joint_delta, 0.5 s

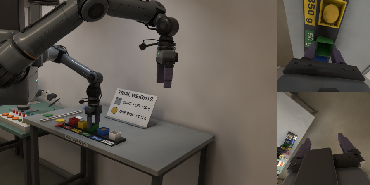R joints 133 6 -135 64 -78 54 136, 590 -152 420, 0 0 -100, 0 -100 0, 94. L joints 89 80 -116 113 -65 -11 72, 345 439 48, 0 0 -100, 75 66 0, 49. Torso joints 479. Base. Camera 291 -1176 595, 19 96 -20, 98 -19 5

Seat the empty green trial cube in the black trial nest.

L489498501494510498495515 B500500500
